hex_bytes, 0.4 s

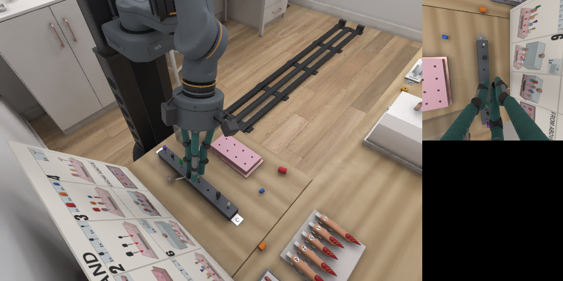R -59 490 305, -11 94 -31, -3 -31 -95, 17. Base. Camera 577, -3 78 63, 100 4 0

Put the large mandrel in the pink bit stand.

8CC7AB7A06496DA1A9EE0800800800
